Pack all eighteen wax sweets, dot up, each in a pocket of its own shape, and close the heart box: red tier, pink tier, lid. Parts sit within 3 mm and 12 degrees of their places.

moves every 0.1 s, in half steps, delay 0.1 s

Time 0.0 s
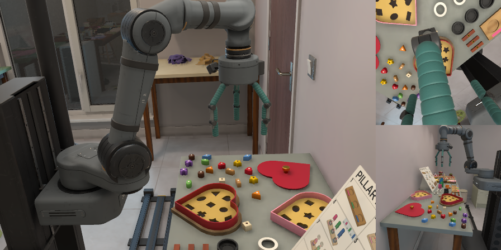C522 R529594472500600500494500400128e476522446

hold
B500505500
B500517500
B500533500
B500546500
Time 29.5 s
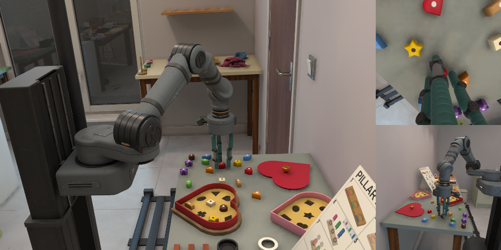C522 R523666558500600500517500401036e497554522

R500496500500498500500
R499478496500494500500
R499462490500490500496
R499460476500480500500
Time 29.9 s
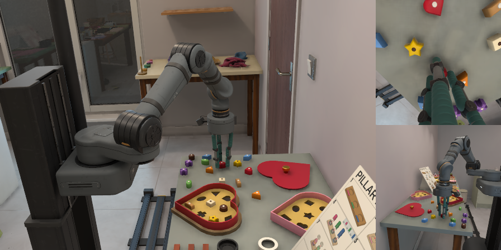C522 R523664558500600500519500402031e497553522

R500468459500470500500
R499476449500466500500
R499480446499464501500
R499484446499464501500
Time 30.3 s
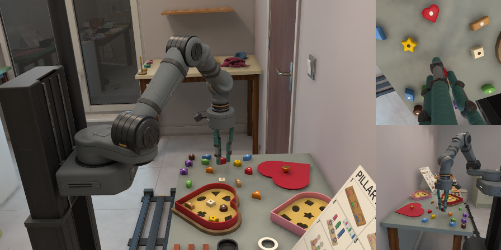C522 R523657550501600501538500407031e495546514

R499488446499464501500
R498490445500464500500
R499492443500466500500
R500494445497466500500
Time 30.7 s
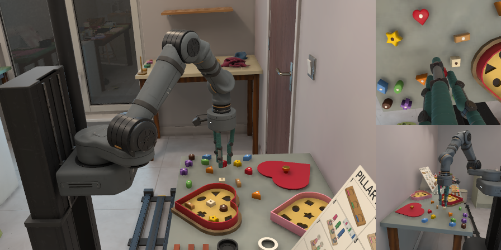C522 R523654537500600501565500424031e492541503

R500494445497464500500
R499494443499464501500
R498496442500464500500
R499498443500464500500
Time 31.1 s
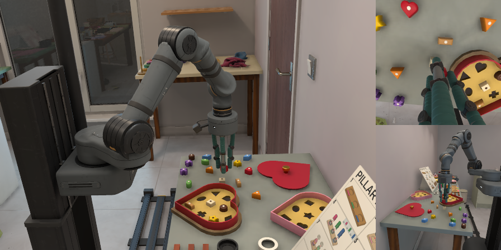C522 R523652524500600500583500444031e491537495

R499500443499464501500
R500502445499466501500
R500504445500466500500
R499506443500464500500
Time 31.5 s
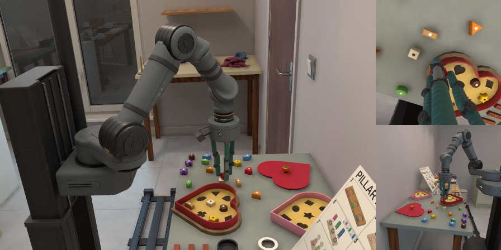C522 R522653512500600500595500468031e490536488

R499508446499466499500
R500514453499472499500
R500520465499480501500
R499514482499490501500
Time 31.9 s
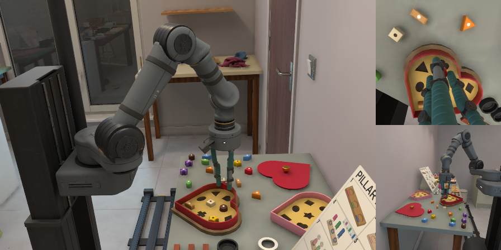C522 R522655501500600500600500492031e490536483

hold
hold
R500500500
hold
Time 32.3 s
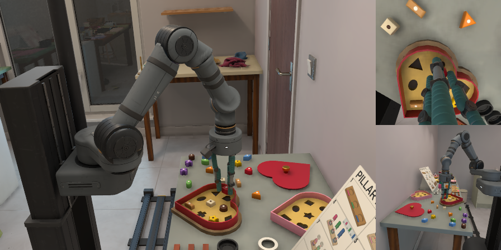C522 R522656500500600499600500494031e491536483

hold
hold
R501500499
hold
hold
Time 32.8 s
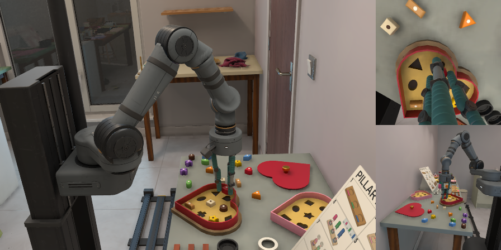C522 R522656499500600499600500494031e491536482

hold
R500510500500498500500
R499520499
R499524499e508518503
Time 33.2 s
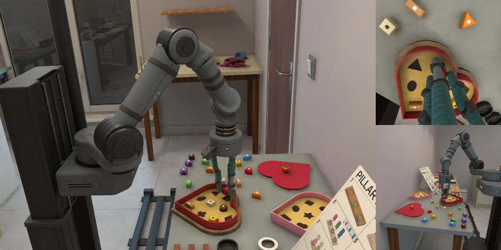C522 R522659499500600499600500495031e492538483

R500522500e504516502
R499520501
R499518501
hold
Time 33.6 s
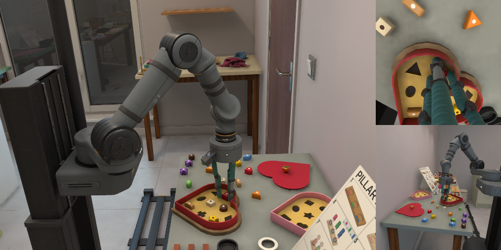C522 R522663499500600499600500495031e493541484

hold
hold
hold
R500500500500500500510
R500500500500500500507
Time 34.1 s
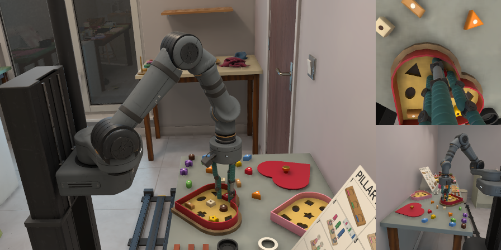C522 R522663499500600500600500495031e493541484

hold
hold
R500498500
R500480500
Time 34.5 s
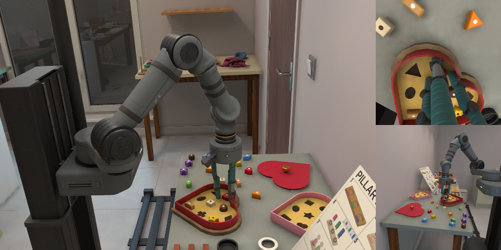C522 R522663499500600500600500495038e493541484

R499456501
R498436510500502500500
R495430527500506500500
R488450558499514501500
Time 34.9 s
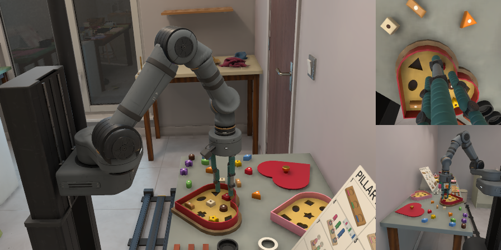C522 R522653501500600500600500494038e487534482

R482478586499522501496
R480496601500526500500
R478502603500526500500
R477506598501526501500
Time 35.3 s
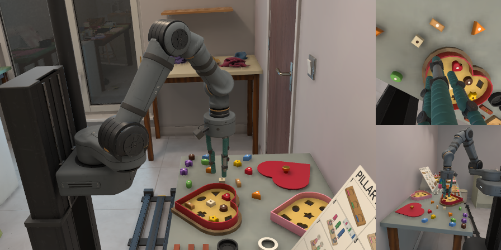C522 R519648517500600499598500479034e486533490

R477508598501528501500
R478512600501528499500
R479516597501526499500e497526561
R479518597503526500500e501534565
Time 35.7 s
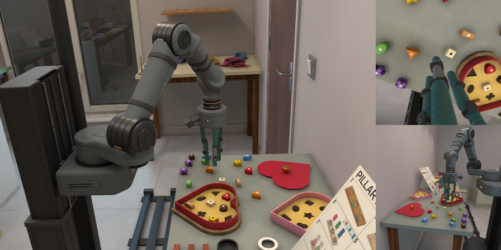C522 R513650541500600499590500457034e487538508

R480522596503526500500e502534567
R480530590501524499500
R480536581501524499500
R488536558503518500500
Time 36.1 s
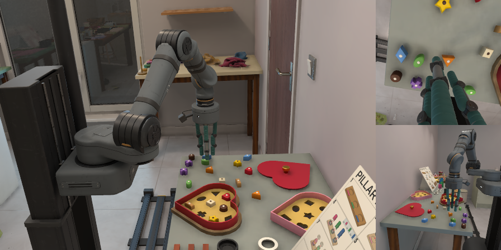C522 R509656562500600499580499441034e487546524

R495534532503510500500
R500522511
hold
R500500500
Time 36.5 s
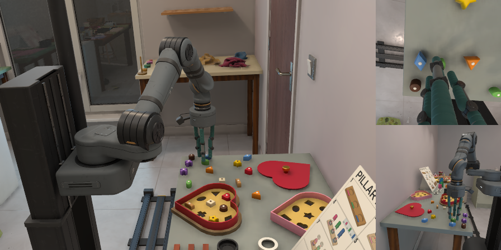C522 R507662568500600500576500435034e488550528

hold
hold
hold
R501512499
R501524499500502500500
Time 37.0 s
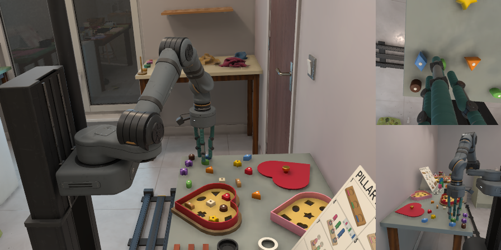C522 R507662568500600500576500435034e488551528

R500522500
R500512500500500500487
R500504500
R500502500
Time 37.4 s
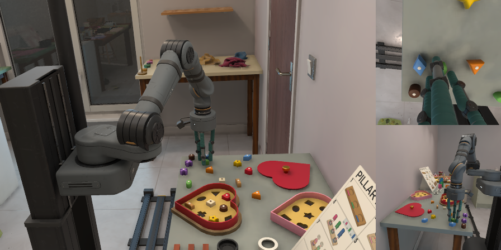C522 R507666568500600500576500435034e489552529

hold
R500496500500498500500
R499478499
R499456490500496500496
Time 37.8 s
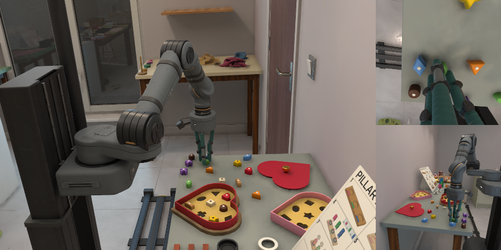C522 R507665568500600500576500435024e488551528

R496450460500482500500
R494456429500470500500
R491468412499464501500
R490480405499462501500
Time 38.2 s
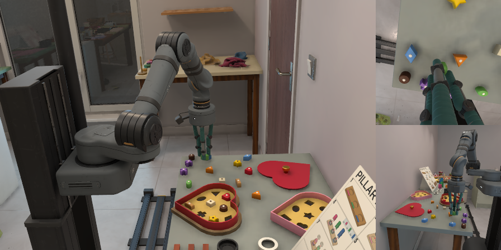C522 R507656560501600501584500445024e486544520

R490488405497464500500
R490490405497464500500
R492492404499462501500
R492496404499462501500
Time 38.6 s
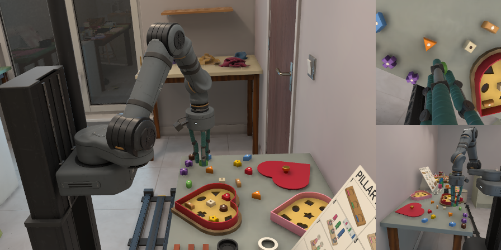C522 R504652536501600501597499475024e481534502

R490498402499464501500
R490502405499464501500e484484439
R492506406497464500500e483490444
R493512408497464500500
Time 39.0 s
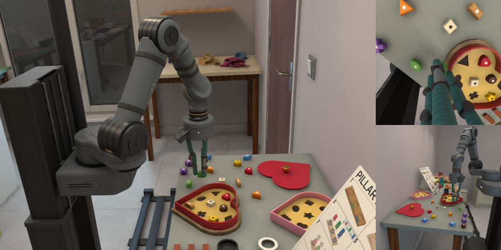C522 R502653515500600501600500503024e478531488

R492518428500472500500
R496522452500484500500
R498514474497492500500
hold
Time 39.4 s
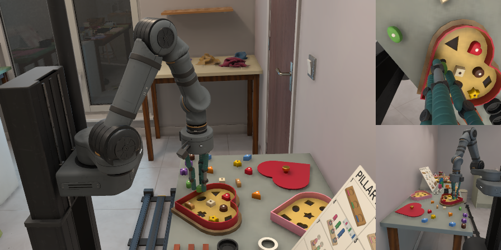C522 R500656501500600501598500520024e478531483

hold
hold
R501510501
R501522501500498500500
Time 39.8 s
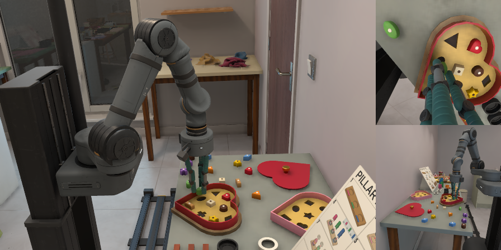C522 R500657501500600500598500521024e479532484

R501524501
R500522500
R500520500
R500518500
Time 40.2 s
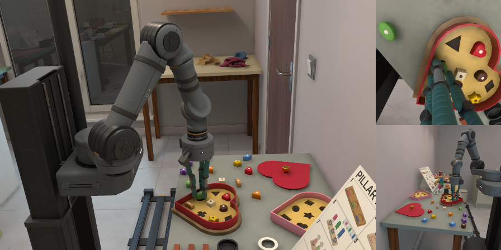C522 R500662501500600500598500522024e482535486

R500510500
hold
hold
R500502500500500500510
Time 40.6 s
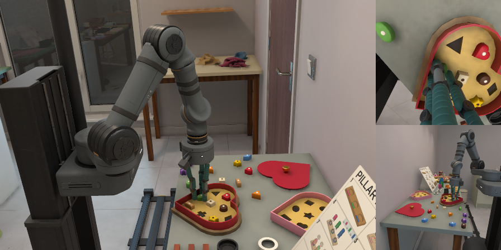C522 R501664501500600500598500522024e483536487

R500500500500500500507
hold
hold
R500488500
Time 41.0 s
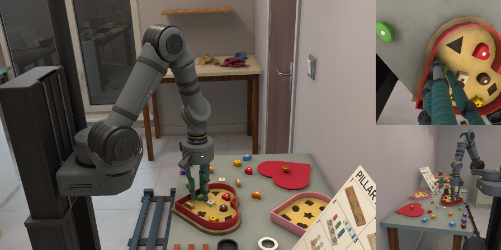C522 R501664501500600500598500522031e483536487

R500464500
R497440506500502500500
R495424518
R489436544499506501500
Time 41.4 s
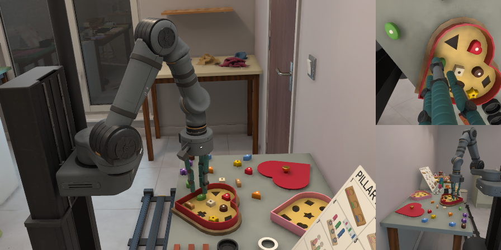C522 R500652502501600500598499521031e475529482

R478468579499512501500
R471494601499514501506
R470508605500514500500
R471516604501514501500
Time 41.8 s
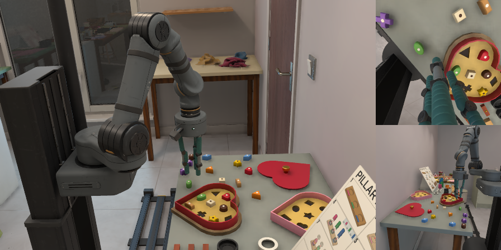C522 R495648522501600499599500511036e474529492

R471522601501514501500e501532571
R471530598503514500500e499536572
R472538592503514500500
R481544576503512500500
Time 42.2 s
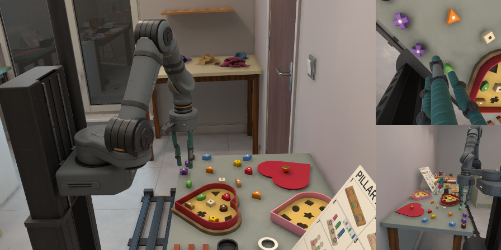C522 R489655543500600499600500500037e475536509

R489546549503508500500
R494534522503504500500
R497514506503502500500
hold
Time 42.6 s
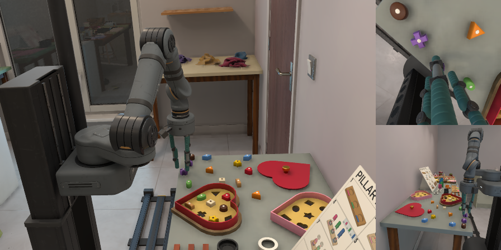C522 R487662550500600500600500496037e475541517

R501500499
hold
R501508499
R501520499
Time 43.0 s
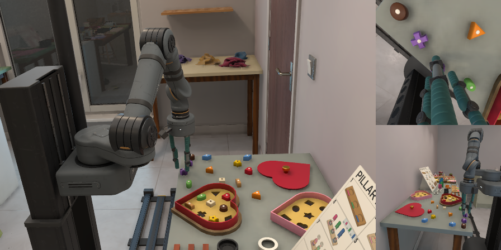C522 R487662550500600500600500495037e475541517

R500524500
R501516501
R501508501500500500486
hold
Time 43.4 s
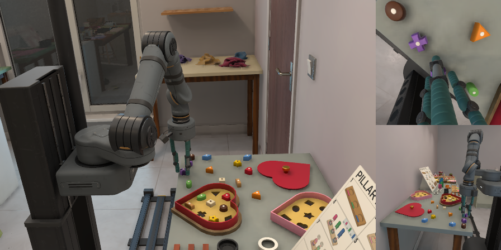C522 R487666550500600500600500496037e476544519

hold
hold
R499490496500502500500
R500470492
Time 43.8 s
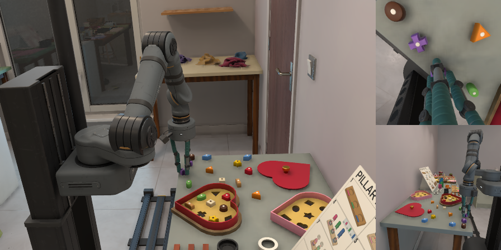C522 R487665550500600500600500495026e476543518

R507456472500504500496
R513456438500508500500
R517466413500510500500
R520474402500510500500
